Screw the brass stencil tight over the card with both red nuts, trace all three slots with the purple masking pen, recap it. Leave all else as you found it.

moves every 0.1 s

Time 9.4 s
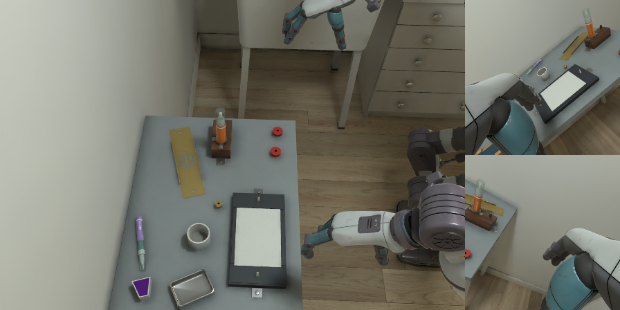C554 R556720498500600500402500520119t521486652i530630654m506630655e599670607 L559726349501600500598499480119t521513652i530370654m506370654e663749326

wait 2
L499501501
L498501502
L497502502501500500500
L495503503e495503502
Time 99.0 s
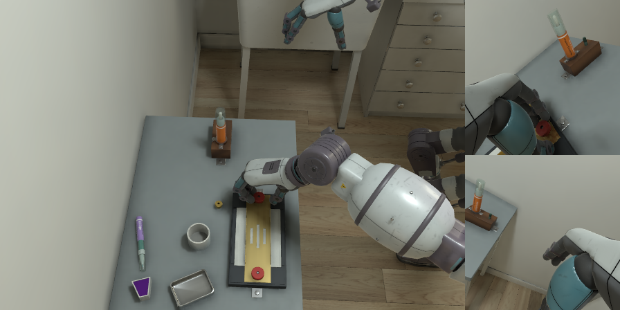C554 R556720498500600500402500521119t521486652i530630654m506630655e599670607 L521753399500600500597500475034t521468653i534415655m509413655e638704322

L509500518
L508500519m500505499
L489500513m500508498
L471500504m500508498
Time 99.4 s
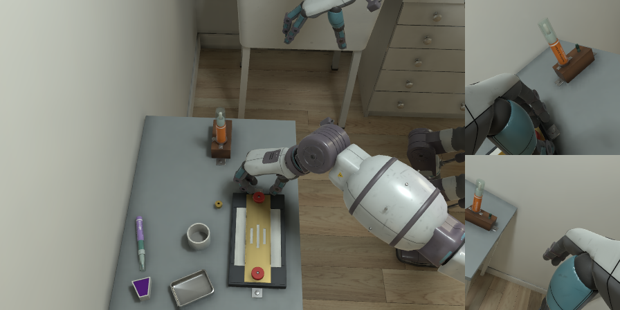C554 R556719498500600500402500521119t521486652i530630654m506630655e599670607 L519753405500600500597500475032t521468653i534416655m509416654e634707323

L478501493m500503499
L496501486m500499500
L502499481
L500500481t494499499
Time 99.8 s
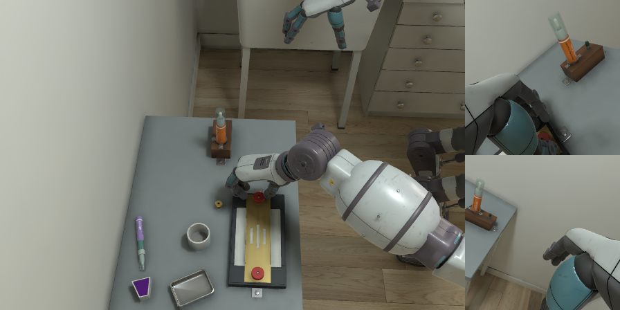C554 R556719498500600500402500521119t521486652i530630654m506630655e599670607 L516753400500600500597500475036t526472654i534416655m509416654e632709324

L507501486t493497499
L517501495t494495499
L516500506t498497499
L510499514t501499500
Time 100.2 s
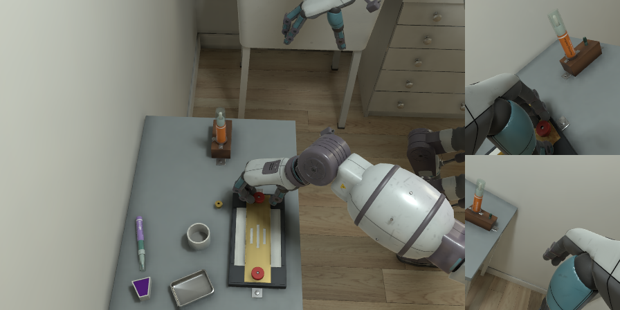C554 R556720498500600500402500521119t521486652i530630654m506630655e599670607 L521753399500600500597500475033t519467653i534415655m509413655e638705322

L509500518t502500500
L508501518
L489500512m500508499
L471500504m500508498e473517509
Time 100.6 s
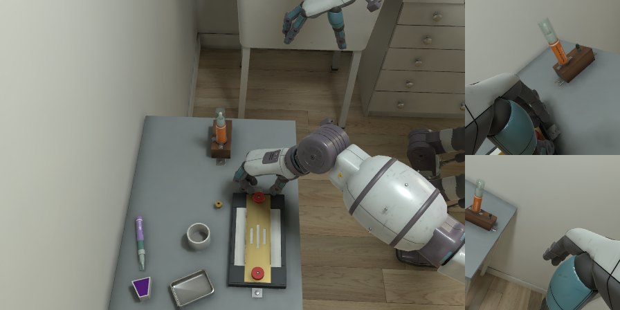C554 R556719498500600500402500521119t521486652i530630654m506630655e599670607 L519753405500600500597500475031t521468653i534416655m509416655e634708323

L478501494m500503499
L496500486m500499500
L503500481
L500500481t494498500
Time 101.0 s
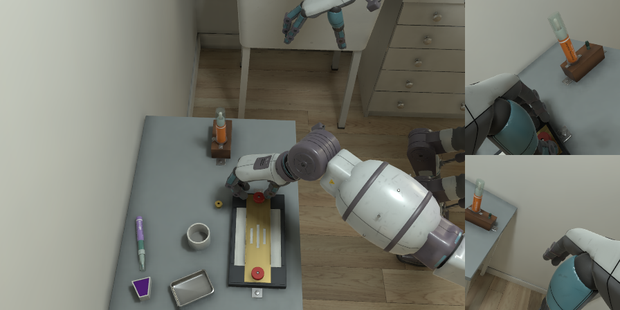C554 R556719498500600500402500521119t521486652i530630654m506630655e599670607 L516753400500600500597500475036t526472654i534416655m509416654e632708324

L507501486t493496499
L517502495
L516500506
L510499514t501500500
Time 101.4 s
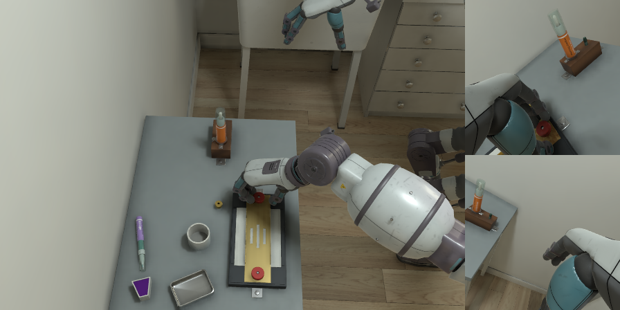C554 R556720498500600500402500521119t521486652i530630654m506630655e599670607 L521753399499600500597501475033t519468653i534415655m509414655e638704322

L509500518
L508501518
L490501512t501500500m501507498
L471500504m500508498
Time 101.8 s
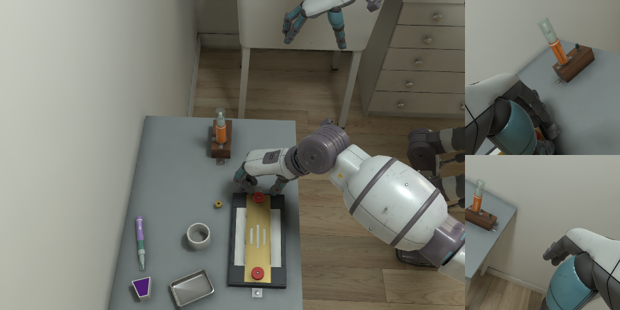C554 R556719498500600500402500521119t521486652i530630654m506630655e599670607 L519753405500600500597500475032t521468653i534416655m509416654e634707323

L478500494m500503499
L496501486m500499500
L503500481t498499500
L500500481t494499500
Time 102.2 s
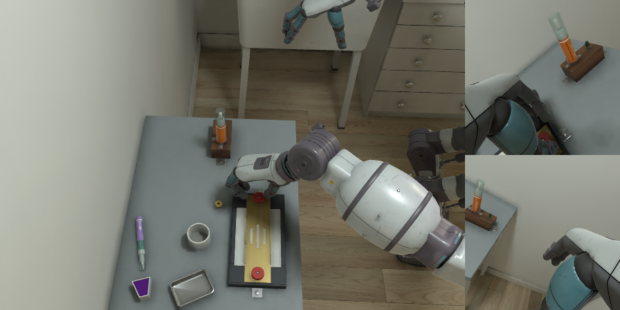C554 R556719498500600500402500521119t521486652i530630654m506630655e599670607 L516753400500600500597500475035t526472654i534416655m509416654e632708324

L507501486t493497500
L516502495t494495499
L516500506t498497500
L511499514t501500500
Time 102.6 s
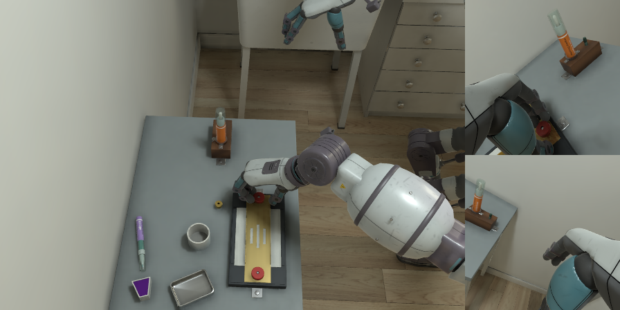C554 R556720498500600500402500521119t521486652i530630654m506630655e599670607 L521753399500600500597500475033t519468653i534415655m509413655e638704322

L509500517
L508501518t502501500m500505499
L489501512m500508499
L471500504m500508499
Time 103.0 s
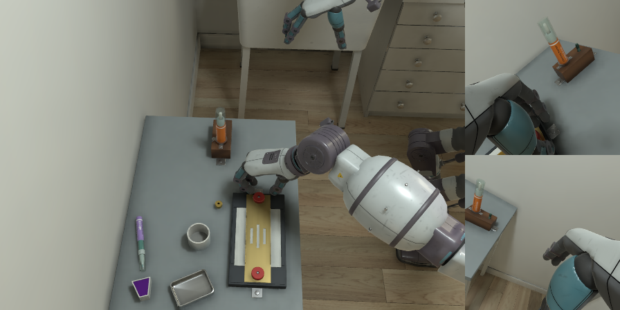C554 R556719498500600500402500521119t521486652i530630654m506630655e599670607 L519753405500600500597500475032t521468653i534416655m509416654e634707323

L478500494m500503500
L497501486m500499500
L509499481
L510499481t494498499
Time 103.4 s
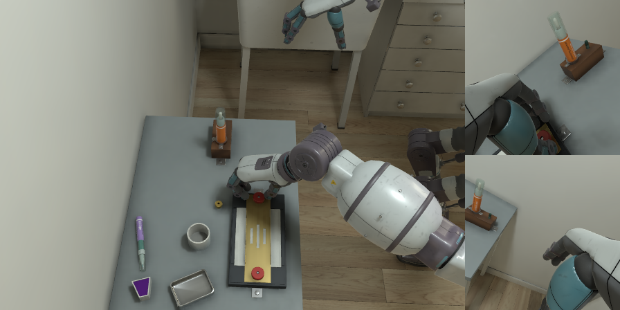C554 R556719498500600500402500521119t521486652i530630654m506630655e599670607 L517753399500600500597500475033t524470654i534416655m509416654e633708323

L505500487t494498499m500499500
Lt498499500
Lt501500500
Lt501500500
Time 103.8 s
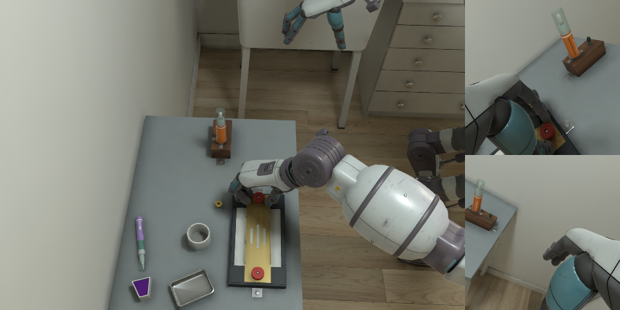C554 R556720498500600500402500521119t521486652i530630654m506630655e599670607 L518753397500600500597500475032t521468653i534416655m509416654e636706322

hold
hold
L505501499
L510501501
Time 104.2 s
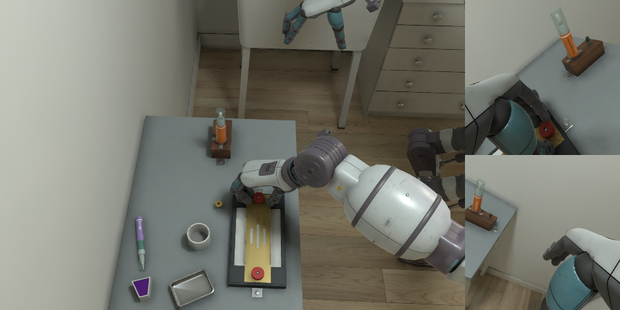C554 R556720498500600500402500521119t521486652i530630654m506630655e599670607 L519753397500600500597500475032t521468653i534415655m509416654e637705322

L509500507
L507500513
L509501518
L508501518m500505499
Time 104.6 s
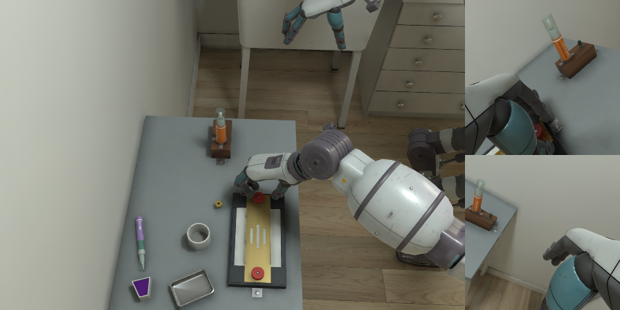C554 R556720498500600500402500521119t521486652i530630654m506630655e599670607 L522753402500600500597500475035t521468653i534416655m509409656e637705322

L489500513m500508498
L471500504m500508498e470519511
L478501494m500503499e486508505
L496500486m500499500
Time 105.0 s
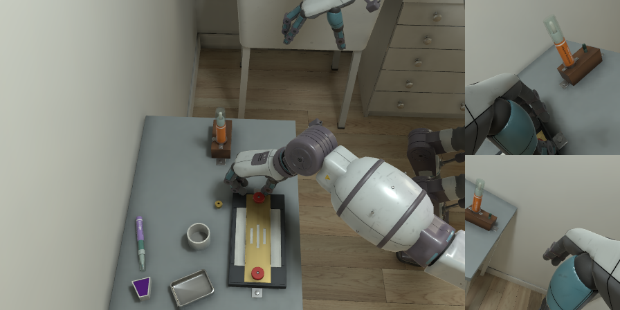C554 R555720498500600500402500521119t521486652i530630654m506630655e599670607 L515754403501600500597500475033t525470653i534416655m509418654e630710325

L503499481
L500500481t494498500
L507501486t494496499
L516502495t494495499
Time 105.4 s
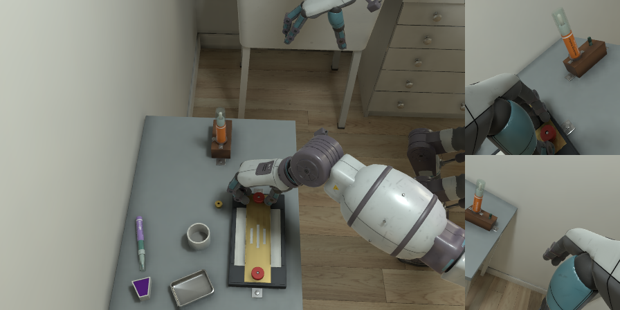C554 R556720498500600500402500520119t521486652i530630654m506630655e599670607 L518754397500600500597500475032t521469653i534416655m509416654e635706323

L516500506t498497499
L511499514t501500500
L509500518
L508501518
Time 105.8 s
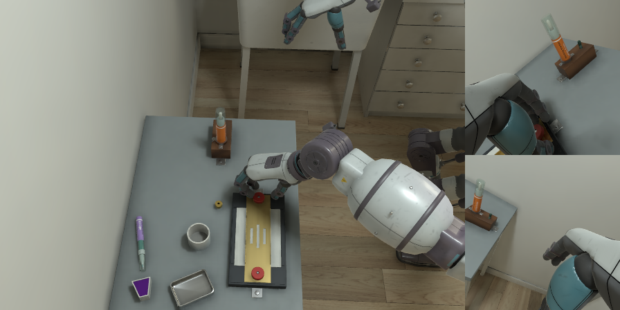C554 R556720498500600500402500521119t521486652i530630654m506630655e599670607 L523753403500600500597500475034t521468653i534416655m509411655e636705322

L489501512m500508499
L471500504m500507498
L478501494m500503499
L496500486m500499500
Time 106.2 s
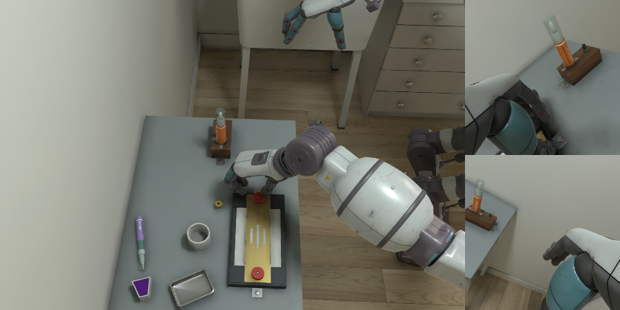C554 R555720498500600500402500521119t521486652i530630654m506630655e599670607 L515754403501600500597500475032t525469653i534416655m509418654e630711325

L503499481
L500500480
L507501486t493497499
L517502495t494495499
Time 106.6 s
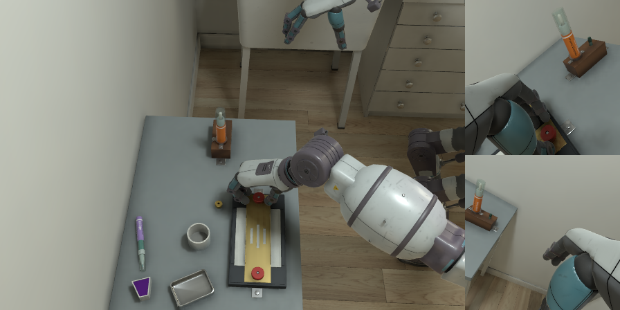C554 R556720498500600500402500520119t521486652i530630654m506630655e599670607 L518754397500600500597500475033t520469653i534416655m509416654e635707323

L516501506t498497500
L510499514t501500500
L509500518
L508501518t502501500
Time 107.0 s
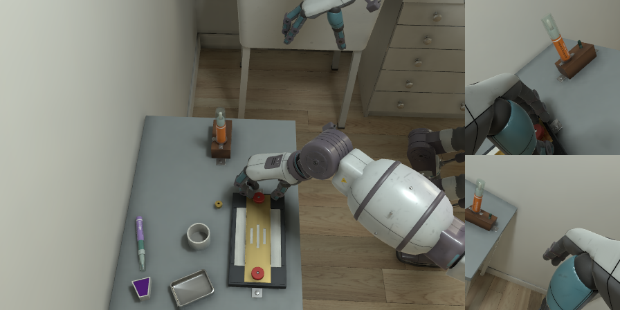C554 R556720498500600500402500521119t521486652i530630654m506630655e599670607 L522754402500600500597500475035t520468653i534416655m509410656e637705322

L490500512m500508498
L471499504m500508498
L478501494m500503499
L496501486m500499500
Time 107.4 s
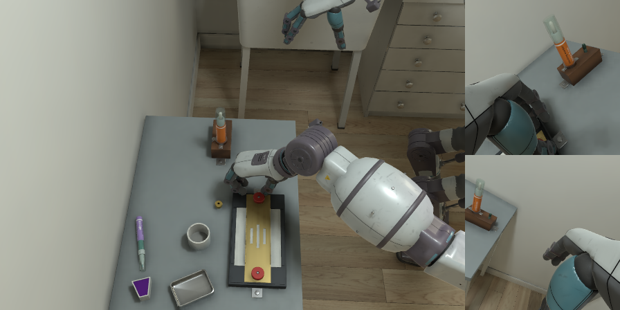C554 R555720498500600500402500521119t521486652i530630654m506630655e599670607 L515754403501600500597500475032t525469653i534416655m509418654e630711325

L502499481t498499500m500498501
L500499481t494498500
L507501486t493496499
L517503495t494495499
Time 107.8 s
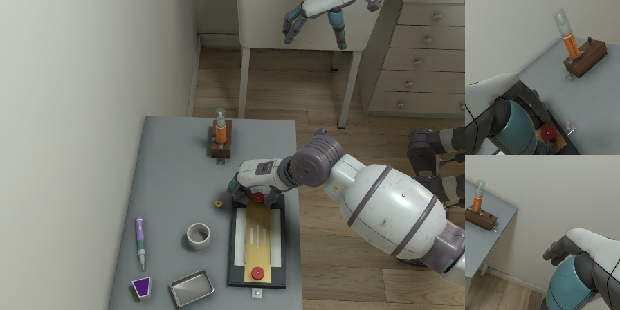C554 R556720498500600500402500520119t521486652i530630654m506630655e599670607 L518754397500600500597500475032t521469653i534416655m509416655e635707323

L517501506
L511498514t501500500
L509499518
L507501518
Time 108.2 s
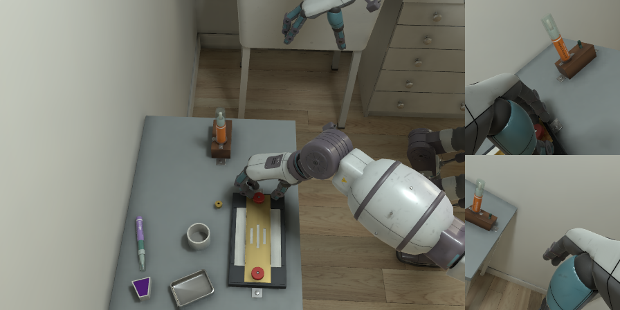C554 R556720498500600500402500521119t521486652i530630654m506630655e599670607 L522753402500600500597500475035t521468653i534416655m509410656e637705322

L489501512m500508497
L471500504m500508497e473519509
L478500494m500503499
L497500486m500499501
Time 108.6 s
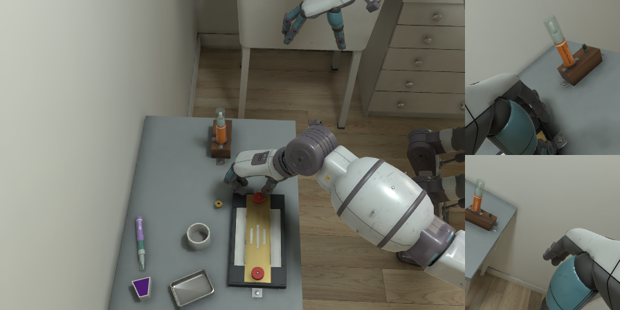C554 R555720498500600500402500521119t521486652i530630654m506630655e599670607 L515754403500600500597500475033t525470653i534416655m509418654e630710325

L509499481
L509499481
L505500487t495498500
Lt499499500
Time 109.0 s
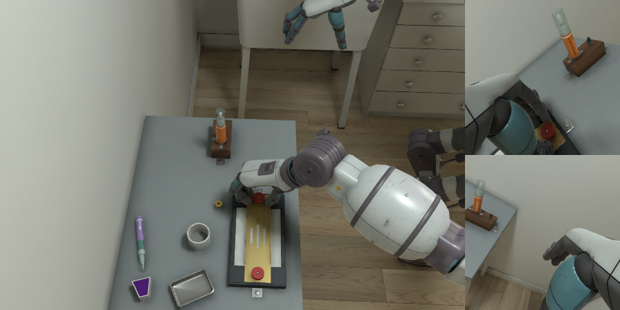C554 R556720498500600500402500520119t521486652i530630654m506630655e599670607 L518753397500600500597500475032t520468653i534416655m509416654e636706322

hold
L500500501t501500500
hold
hold
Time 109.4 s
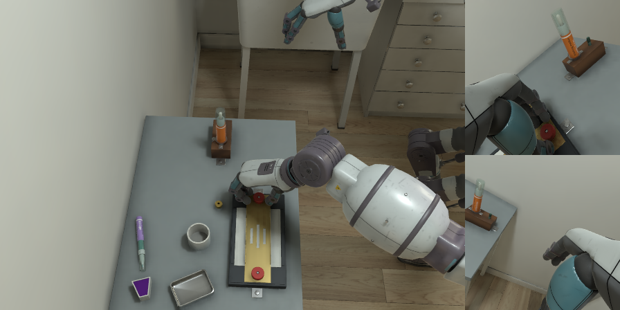C554 R556720498500600500402500521119t521486652i530630654m506630655e599670607 L518753397500600500597500475032t521468653i534416655m509416654e636706322

L501501503500492500500
L502502506500485500500
L501501505500482500500
L500501502500483500500
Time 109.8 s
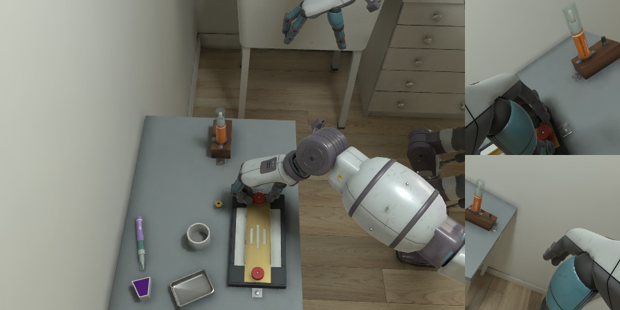C554 R556720498500600500402500521119t521486652i530630654m506630655e599670607 L518754399500600501600500496032t521468653i534416655m509416654e634707323

L500500500500489500500
L500500500
L500500500499499500500
Lt500498500i500502500m500502500
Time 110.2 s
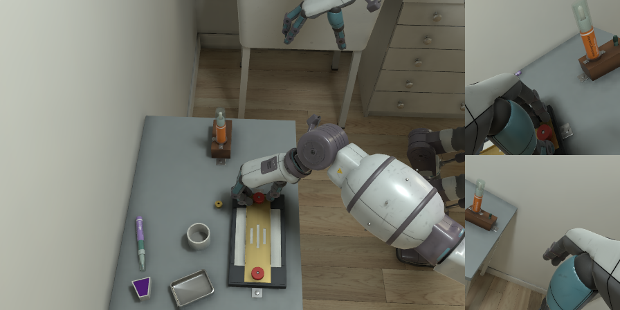C554 R556720498500600500402500521119t521486652i530630654m506630655e599670607 L518754399500600500600500503032t521468653i534416655m509416654e633708323

Lt500495500i500505500m500505500
Lt500495500i500505500m500505500
Lt500495500i500505500m500505500
Lt500501500i500505500m500505500
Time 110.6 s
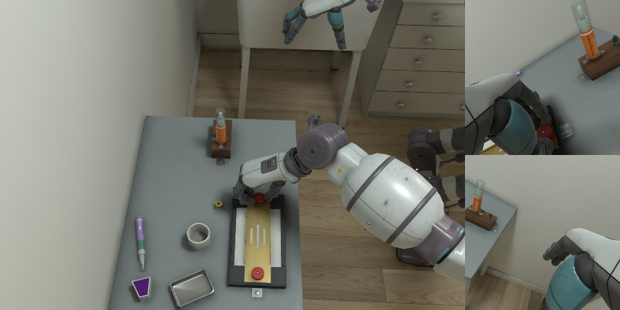C554 R556720498500600500402500521119t521486652i530630654m506630655e599670607 L518754399500600500600500503022t521464654i534422655m509421655e633709323

Lt500501500i500505500m500500499
Lt500498499i500501499m500501499
Lt501483496i499506498m500507497
Lt503473491i498510496m499513495
Lt502476493m499511496
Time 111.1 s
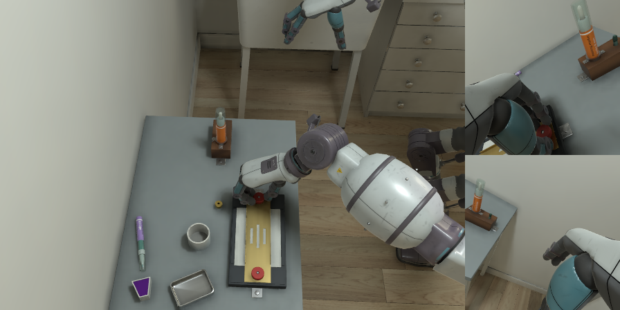C554 R556720498500600500402500521119t521486652i530630654m506630655e599670607 L518754399500600500600500503019t521462653i534424654m509423654e633709323

Lt503474491i498512496m499513495
hold
hold
L500499500500508500500
L500499500500516500500
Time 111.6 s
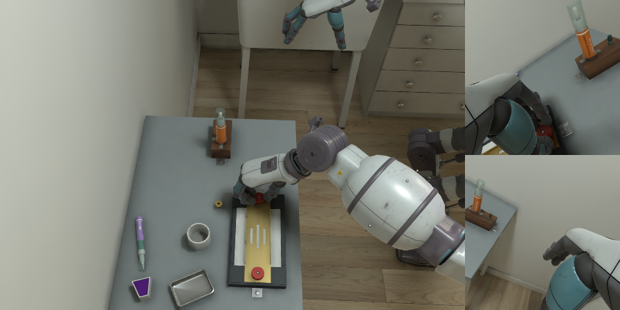C554 R556720498500600500402500521119t521486652i530630654m506630655e599670607 L518754399500600500600500495017t522462653i534425654m509423654e633708323

L500499500500519500500
L500499500501519500500t502473491i497512496
L500499500501518500500t502471489i497513495m499513494
L500499500500518500500t502469489i497515495m499514494
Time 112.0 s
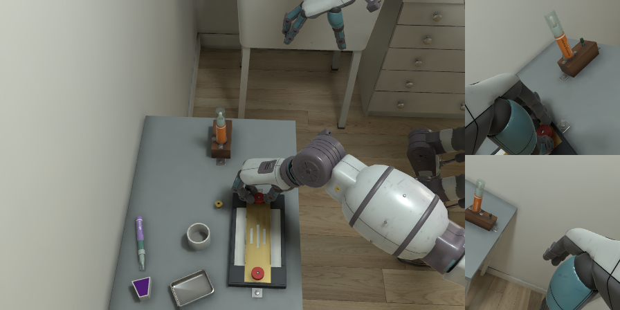C554 R556720498500600500402500521119t521486652i530630654m506630655e599670607 L519754399500600500595500468017t522461653i534424654m508424654e636706322

L499499500500519500500t502468487i497516494m499515493
L499499500500519500500t503466487i497517494
L499499500500518500500t503465486m500515493
L499499500501518500500t502465486
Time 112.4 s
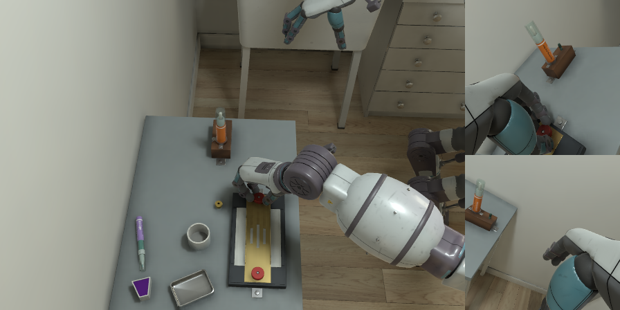C554 R556720498500600500402500521119t521486652i530630654m506630655e599670607 L518754398500600500582500443017t523461653i533424654m508424654e635707322

L500499500501519500500
L500499500500519500500
L499499501500518500500
L499499501500518500500
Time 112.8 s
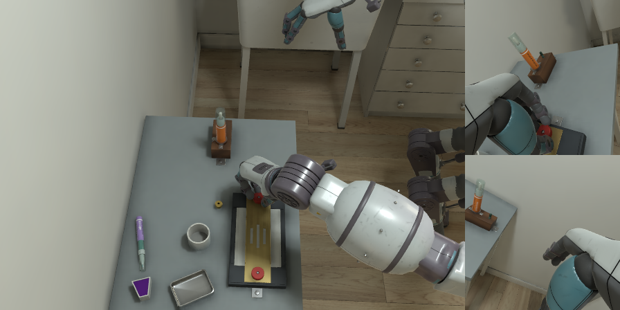C554 R556720498500600500402500521119t521486652i530630654m506630655e599670607 L518754398500600500563501422017t523462653i533425654m508424654e632709323

L500499501500519500500
L500499500500519500500e485507506
L500499500500519500500
L500499501499519500500
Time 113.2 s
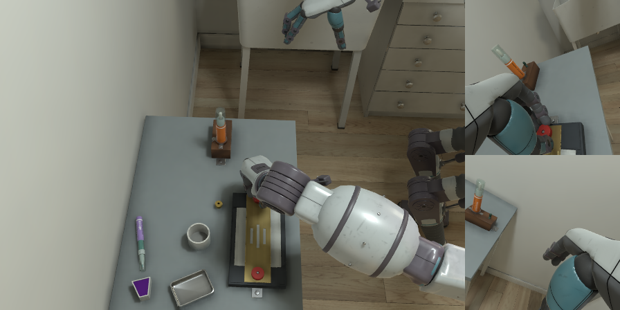C554 R556720498500600500402500521119t521486652i530630654m506630655e599670607 L518754398499600501539501408017t523461653i533424654m508424654e627712326

L500499501499518499500
L499499501500518499500
L499499501500519500500t501465485
L500499501499519500500
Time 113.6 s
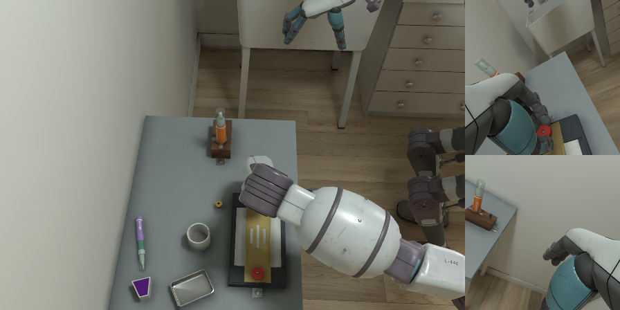C554 R556720498500600501402500520119t521486652i530630654m506630655e599670607 L518754398499600501512501401017t523461653i533424655m508424654e620717329

L500499501499519499500e480507511
L500499501499519499500t500466486i497518493
L500499501499519500500
L500499501499517500500
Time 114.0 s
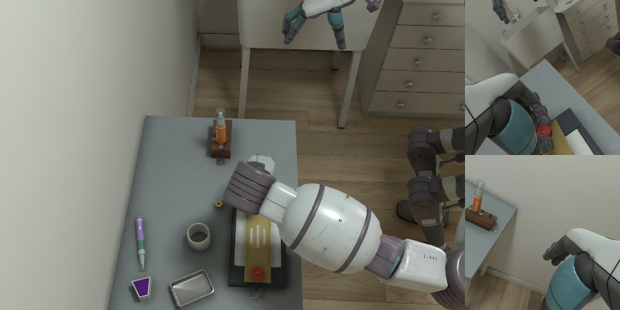C554 R556720498500600501402500521119t521486652i530630654m506630655e599670607 L518754398499600501484501401017t523461653i533424655m508424654e612720334

L500499501499511499500
hold
hold
Lt499474490i498514495m500511495
Lt499491498i499505499m500504499
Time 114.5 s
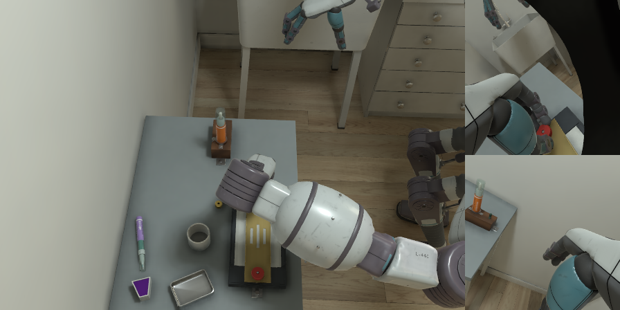C554 R556720498500600501402500521119t521486652i530630654m506630655e599670607 L518754398500600500478500402017t523461653i533424655m508424654e609722336

Lt500501500i500499500m500499500
hold
Li500499500
L500500500t499500500i500499500m500499500
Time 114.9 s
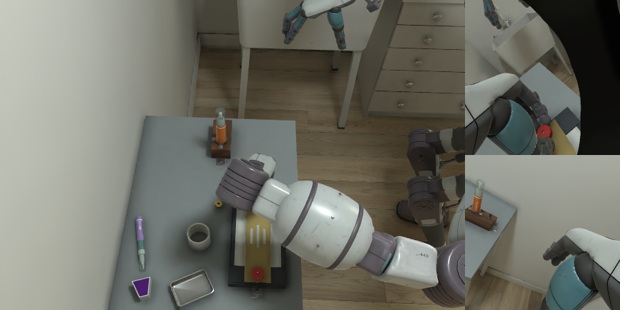C554 R556720498500600500402500521119t521486652i530630654m506630655e599670607 L518754398500600500478500402022t523464653i533422655m508423654e609722336

Lt499502500i500497500m500497500
Lt499505500i500493500m500492500
Lt498506500i500494500
Lt499503500m500496500
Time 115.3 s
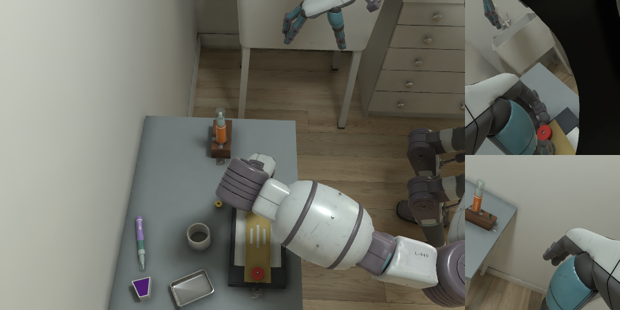C554 R556720498500600500402500521119t521486652i530630654m506630655e599670607 L518754399500600500478500402034t522469653i533416655m508415654e609722336

hold
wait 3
L500497501
L500494501500497500500
L500495501500483500500
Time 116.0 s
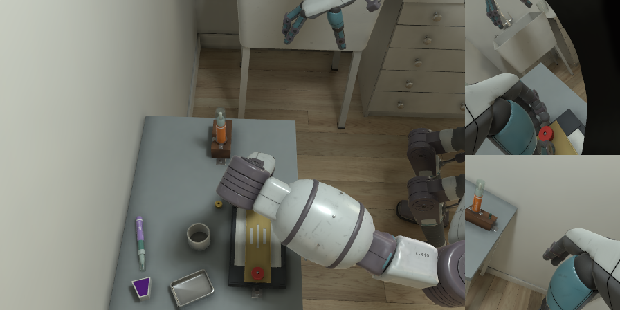C554 R556720498500600500402500521119t521486652i530630654m506630655e599670607 L518752399500600500483500401034t522469653i533415655m508415654e609721336

L500498500500468500500
L501499499501461500500
L501499499501459501500
L501500500501459501500
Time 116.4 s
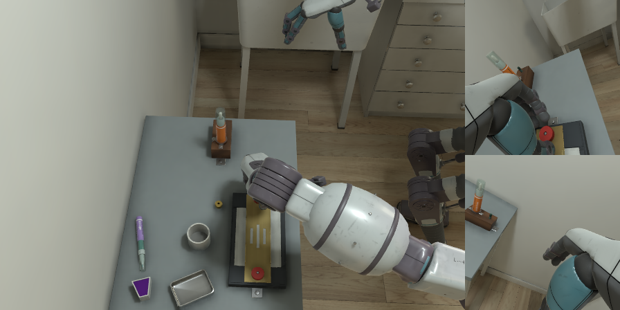C554 R556720498500600500402500520119t521486652i530630654m506630655e599670607 L518752398501600499539499408034t522469653i533415655m508415654e623715328

L500500501501460501500
L500500500501461501500
L500500500501462501500
L501501500500463501500
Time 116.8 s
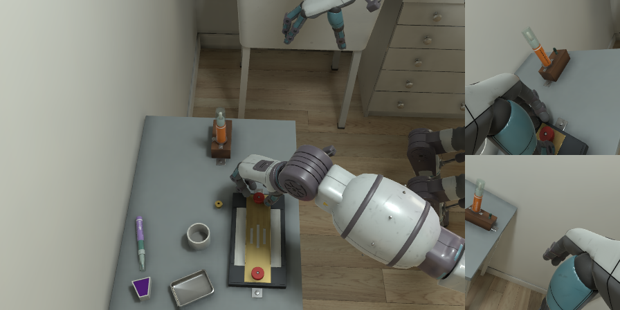C554 R556720498500600500402500521119t521486652i530630654m506630655e599670607 L518752399501600500583499444034t522469653i533415655m508415654e634708323

L501501501500463501500
L500503500500462500500
L500505500500461500500t500498500i500501500
L499506500500470501500t500495500i500505500m501503500
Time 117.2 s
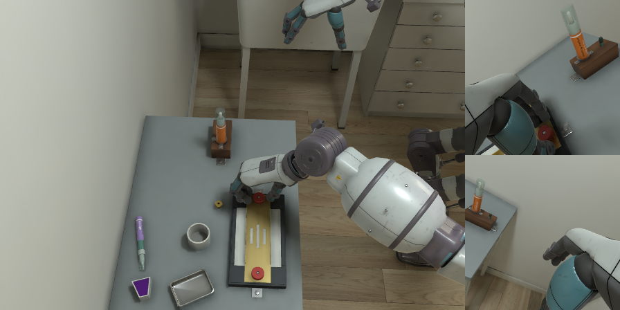C554 R556720498500600500402500521119t521486652i530630654m506630655e599670607 L518753399501600501600499495033t522468653i533416655m509415654e634708323

L499503500500485501500t500494500i500506500m501504500
Lt499495500i500506500m500505500
L501500500499500500500t499500500i500506500m500505500
Li500506499m500505500
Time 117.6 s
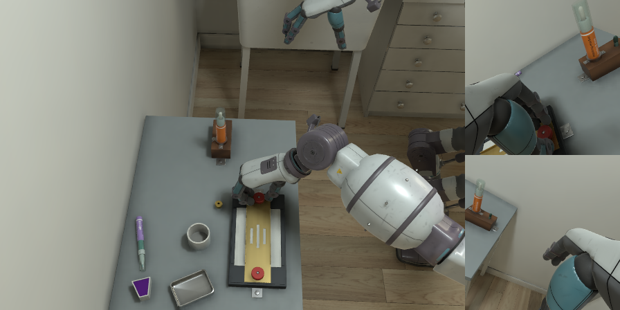C554 R556720498500600500402500521119t521486652i530630654m506630655e599670607 L518754399500600500600500503023t521466654i534423655m509421654e633709323

Li500502499m500505500
Lt500498499i500502499m499500500
Lt502483496i499508498m499505498
Lt503473492i498513496m499510495
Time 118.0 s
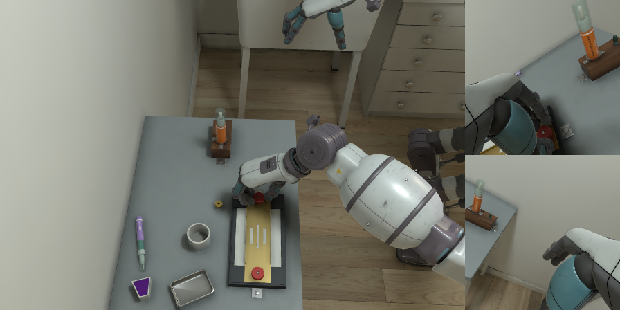C554 R556720498500600500402500521119t521486652i530630654m506630655e599670607 L518754399500600500600500502019t522464653i534425655m508424654e632709323

Lt502473492i498514496m500511495
Lm500511495
hold
Lt502473491i497514495m499512495
Lt503469489i496516494m499513495
Lt503466487i496517493m499514494
L499500500500505500500t502473491i497514495m500511496
L499500500500512500500t503471490i497515495m500512495
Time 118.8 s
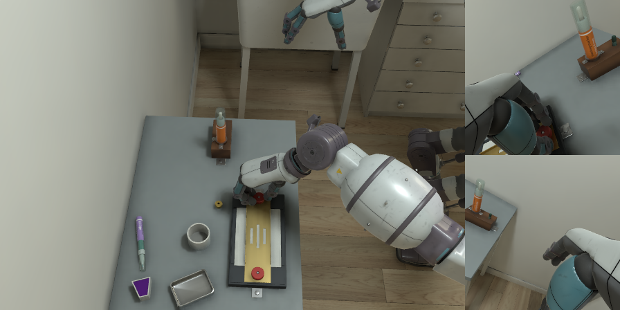C554 R556720498500600500402500521119t521486652i530630654m506630655e599670607 L518754399500600500600500500017t521463653i534426655m508425654e633709323

L499500500500517500500t503467488i497517494m500513494
L500500500500519501500t503464486i497519493m500514493
L500500500500519501500t502467487i497518493m500512494
L500500501500519500500t501466487i497519493m499513494
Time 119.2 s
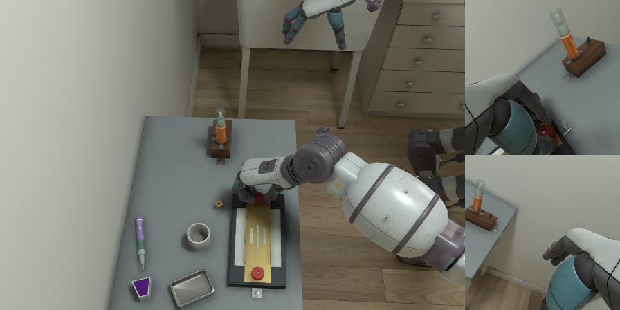C554 R556720498500600500402500520119t521486652i530630654m506630655e599670607 L518754398500600500597500474017t524462653i534425655m509426654e636706322

L499500501501519500500t501465486i497520492m499514493
L499500501501519500500t500465486
L499500501500519500500
L499500501500519500500
